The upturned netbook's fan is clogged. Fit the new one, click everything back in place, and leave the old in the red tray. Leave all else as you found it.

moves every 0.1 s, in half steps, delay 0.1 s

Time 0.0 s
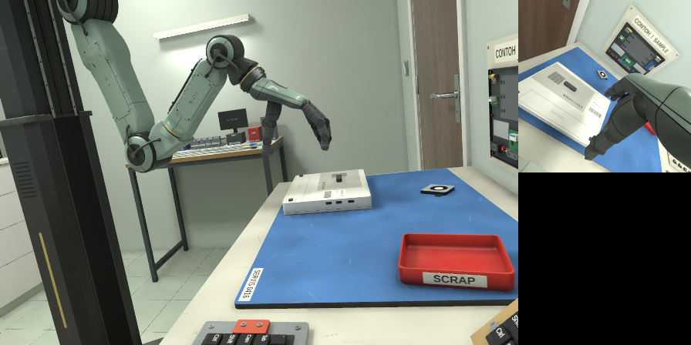C511 R515530464500600500599500483115t519487648i527625649m505626650r484626645e421524493

hold
B504500495
B514500483
B526499467
R506504496 B534499457
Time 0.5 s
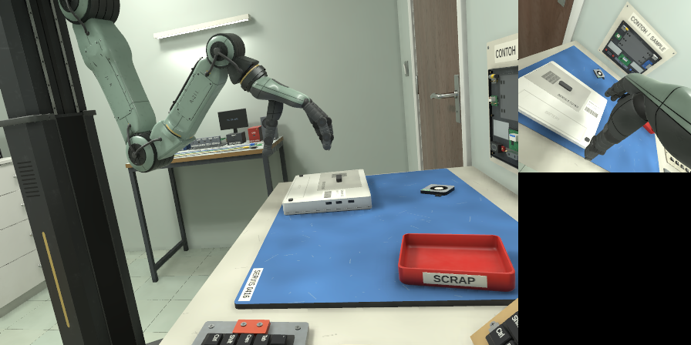C511 R517529456500600500598499478115t519487648i527625649m505626650r484626645e426524490

B536499455
B532499459
B523499470
B510500487
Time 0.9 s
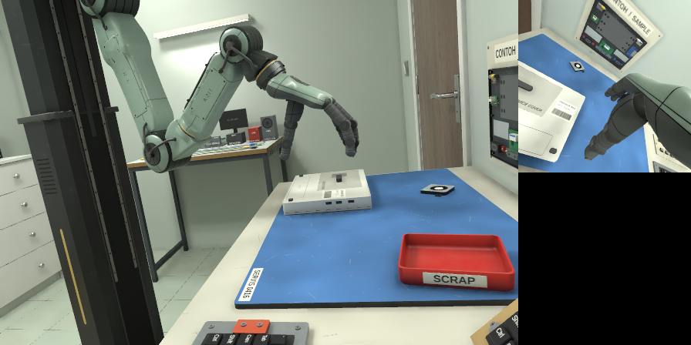C511 R525530436500600500594500466115t519487648i527625649m505626650r484626645e437524481

R496496505
hold
hold
hold
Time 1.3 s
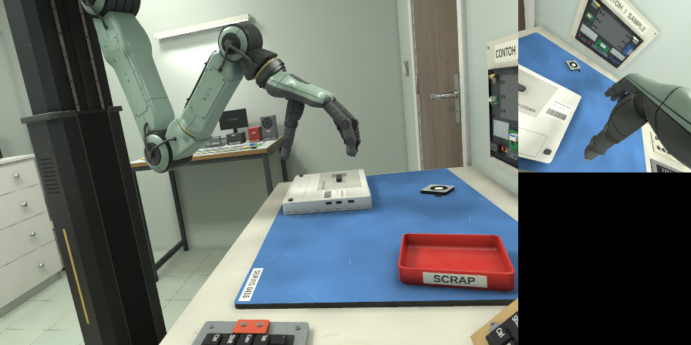C511 R524530436500600500594500466115t519487648i527625649m505626650r484626645e438524481

hold
hold
hold
hold
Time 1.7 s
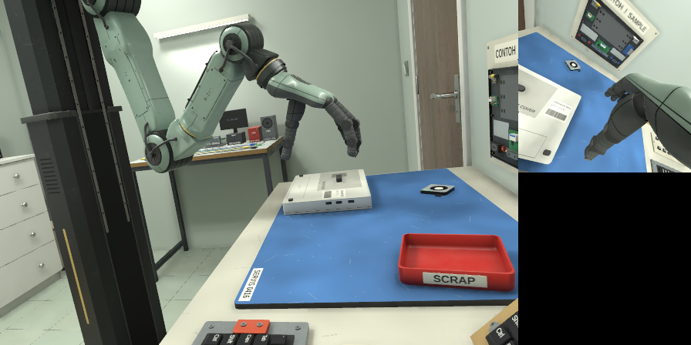C511 R525530436500600500594500466115t519487648i527625649m505626650r484626645e438524481

Ri499500500m500494500r500499500
Ri497500500m500466495r500479501
Ri494500500m501437471r500444487
Ri494500499m502441450r502428452
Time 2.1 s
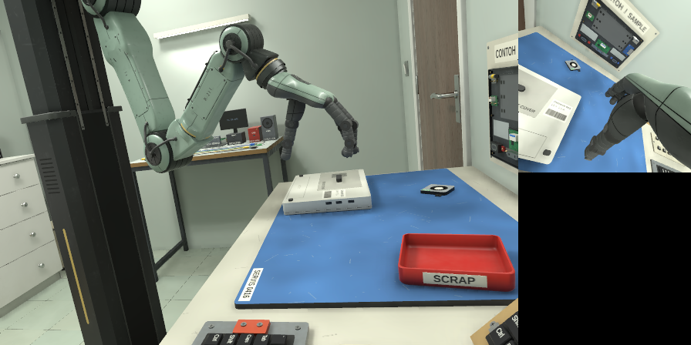C511 R525530436500600500594500466099t519487648i524625649m505585641r483597645e438524481

Rm503467450r503452441
Rm502490471r502482456
Rm501498490
Rm500500497r500499493
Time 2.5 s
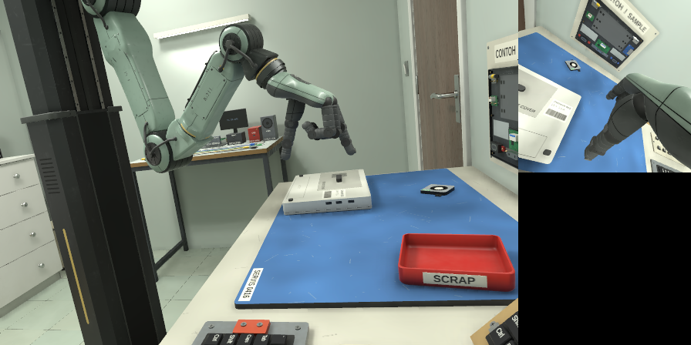C511 R525530436500600500594500466080t520487648i520620650m508552591r486548584e438524481

R501500503t500501500i499500500r500501495
R507500523t500504501i499497500m500500499r500501497
R516500547500498500500t500508501i500494500
R525502571500496500500t500510501i500491500
